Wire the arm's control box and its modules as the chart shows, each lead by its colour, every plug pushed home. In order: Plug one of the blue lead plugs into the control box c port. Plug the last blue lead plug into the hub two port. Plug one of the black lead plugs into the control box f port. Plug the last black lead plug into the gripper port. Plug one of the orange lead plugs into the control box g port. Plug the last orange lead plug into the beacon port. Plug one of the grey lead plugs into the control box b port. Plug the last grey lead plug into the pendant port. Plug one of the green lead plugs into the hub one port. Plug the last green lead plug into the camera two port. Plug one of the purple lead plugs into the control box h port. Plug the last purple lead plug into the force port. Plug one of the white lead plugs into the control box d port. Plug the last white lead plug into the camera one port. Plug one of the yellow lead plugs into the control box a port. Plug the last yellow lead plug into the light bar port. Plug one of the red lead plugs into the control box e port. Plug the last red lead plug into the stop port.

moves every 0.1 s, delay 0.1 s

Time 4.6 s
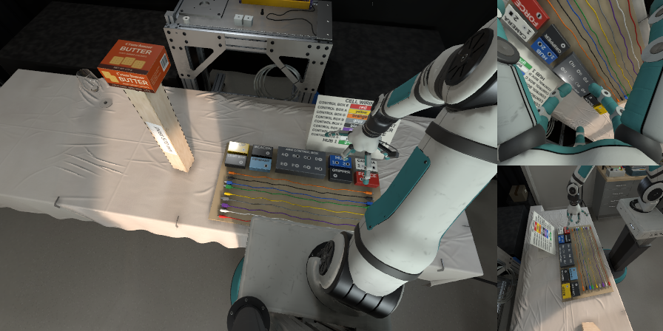C563 R594684356500600500401500517156t500382627i611464630m513518647r432594630l478493647e568542297

R500510499e500511500
R500515499e500517500
R500519499e500520500
R500524499e501523502
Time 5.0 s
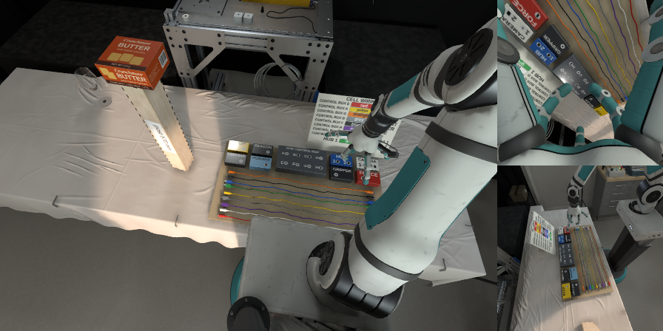C562 R594684356500600500401500517156t500382627i611464630m513518647r432594630l478493647e568542297

R500526498e502524504
R501522499e501522502
R501519499e500520500
R500519499e500520500
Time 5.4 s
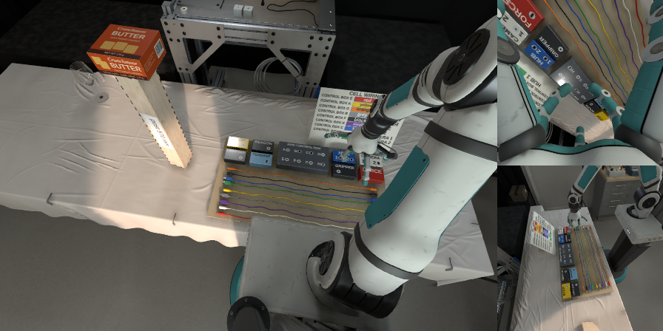C563 R594685356500600500401500517156t500382627i611464630m513518647r432594630l478493647e568543298

R500519499e500520500
R500519499e500521500
R500520499e500521500
R500520499e500521500
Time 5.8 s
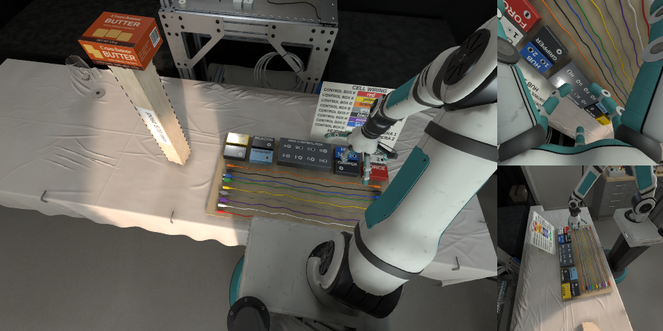C563 R594685356500600500401500517156t500382627i611464630m513518647r432594630l478493647e568544298

R500520499e500521500
R501520499e500521500
R501519499e500521500
R500519499e500520500
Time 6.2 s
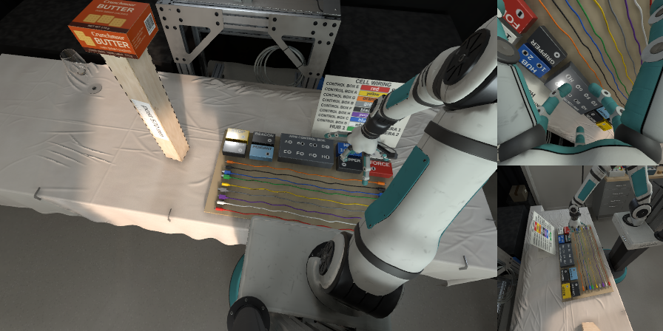C563 R594685356500600500401500517156t500382627i611464630m513518647r432594630l478493647e568544298

R500518499e500520500
R500519499e500521500
R500521499e500522500
R500522499e500522501
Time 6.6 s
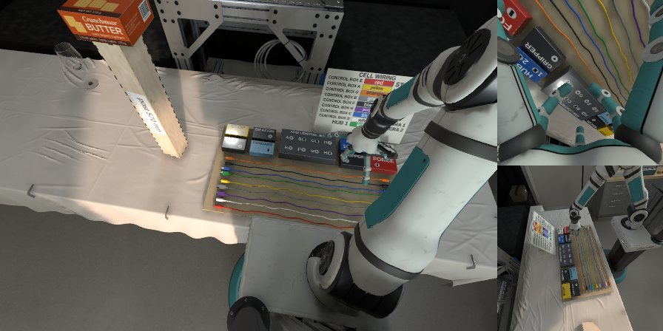C563 R594685356500600500401500517156t500382627i611464630m513518647r432594630l478493647e568544298

R500520499e500521500
R501517499e499520498
R500512499e498517496
R500506499e499510497
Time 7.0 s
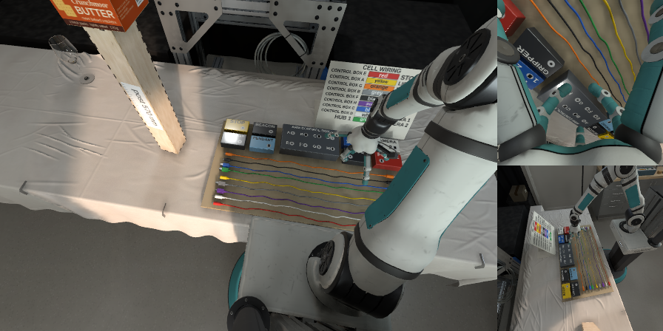C563 R594684356500600500401500517156t500382627i611464630m513518647r432594630l478493647e568543297

hold
hold
R486500500500498500500
R470500501500495500500
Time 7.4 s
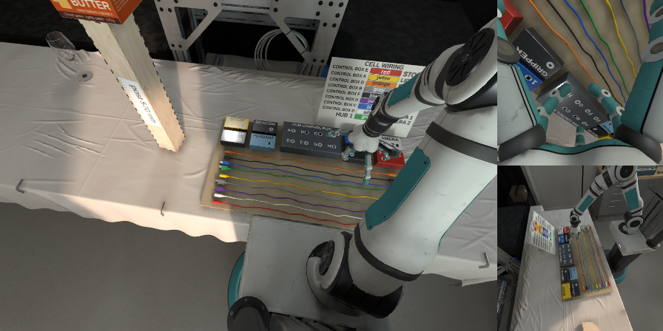C563 R594683356500600500401500517156t500382627i611464630m513518647r432594630l478493647e566542297

R452500501500492500500
R440500502500491500500
R433499502500490500500
R433499503500490500500
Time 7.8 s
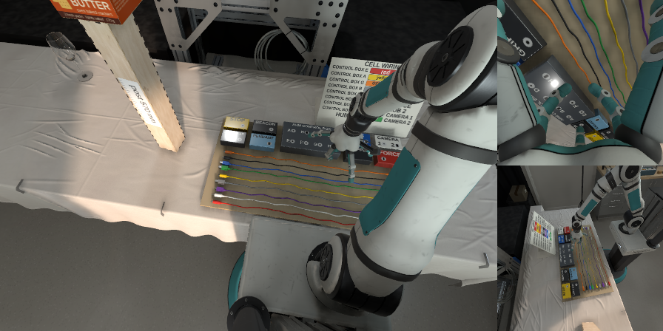C563 R576683357501600500400501507156t500382627i611464630m513518647r432594630l478493647e559540297

R433500502500490500500
R433500502499490500500
R433499502499489501500
R433499503500489501500
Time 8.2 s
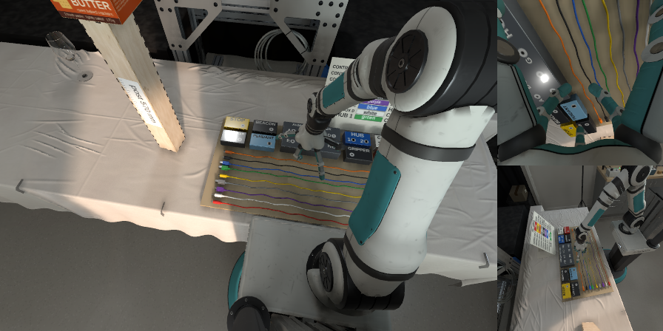C563 R543683358502600499401502490156t500382627i611464630m513518647r432594630l478493647e544540297

R434499503500490501500
R433499503500490501500
R433500503500490500500
R433500503500490500500
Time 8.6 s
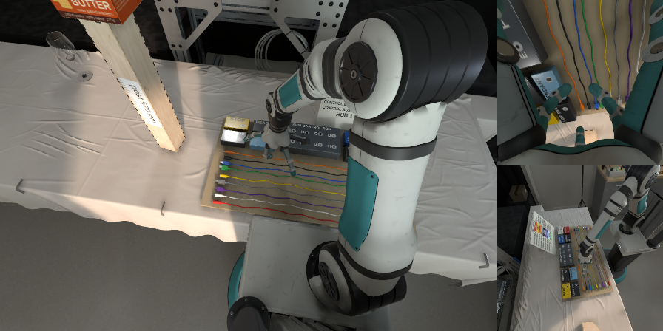C563 R519683360503600499403502477156t500382627i611464630m513518647r432594630l478493647e535542298

R434503503500489501500
R436509503500490501500
R443520502500491501500
R453529501500493501500
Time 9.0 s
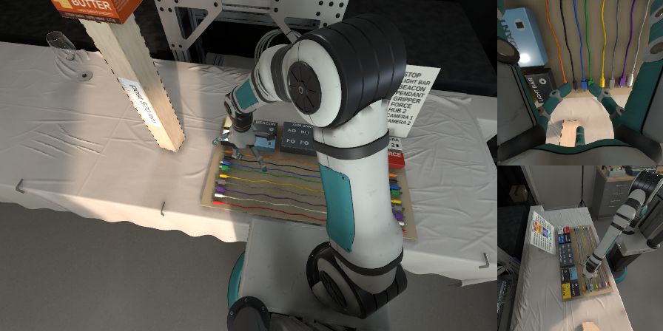C563 R490685362504600499407503463156t500382627i611464630m513518647r432594630l478493647e522547302

R469527501500495501500
R482519501500497501500
R493509500
hold
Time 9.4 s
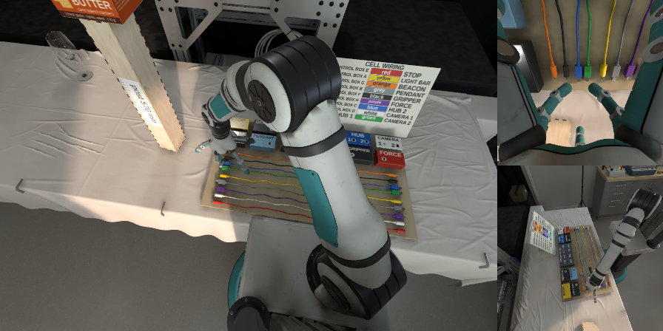C563 R475696362504600499411503455156t500382627i611464630m513518647r432594630l478493647e512557307

hold
hold
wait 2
Rm496495500r506491508l506502500
Rr508490509
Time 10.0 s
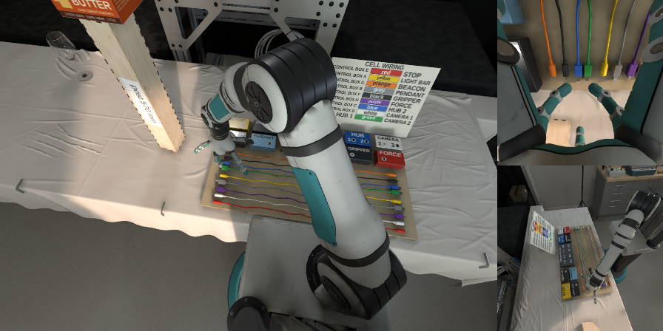C563 R475697362503600499411502455156t500382627i611464630m513518647r432594630l478493647e512557307

Rm496494500r508489509l507502500
Rr509488508
Rr509488507
Rr509488506
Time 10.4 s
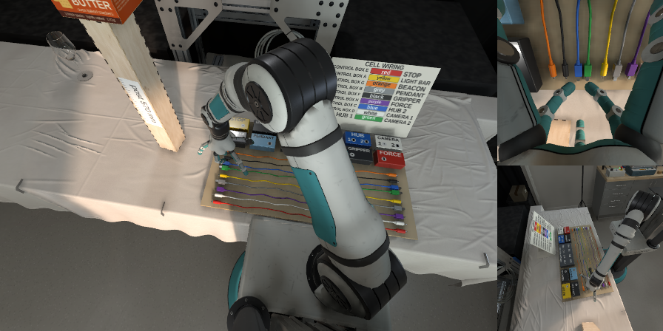C563 R475697362503600499411502455141t500382627i611464630m509513647r441582640l485495647e512557307

Rr506492504
hold
hold
R514508499501499503500
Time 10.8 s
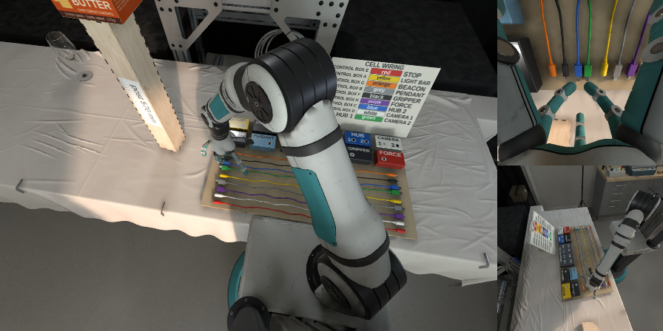C563 R475697362503600499411502455130t500382627i611464630m509512647r449570646l486496647e512557307

R526519499502498506500
R529528499501499507500
R523531499501499506500
R513526499501499504500
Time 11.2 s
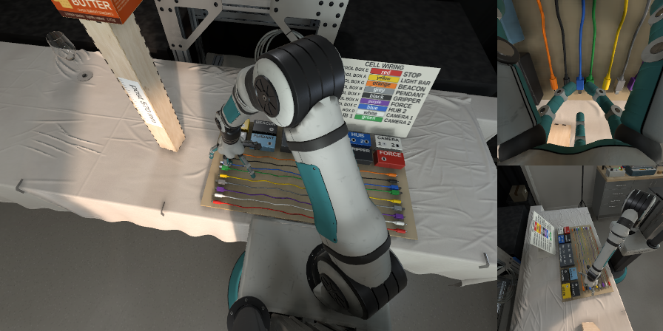C563 R484706362495600500412496453130t500382627i611464630m509512647r450570646l486496647e516560313

R505516498
R501507498
hold
hold
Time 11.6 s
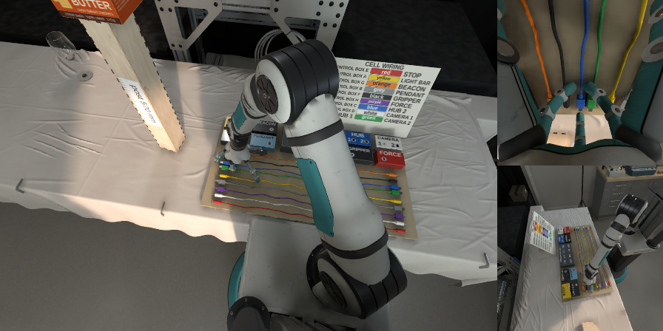C563 R486712362493600501412494453130t500382627i611464630m509511647r450570646l486495647e516562315

Rm504505500l494498500
hold
Rm504505500l494498500
Rm504505500l494498500
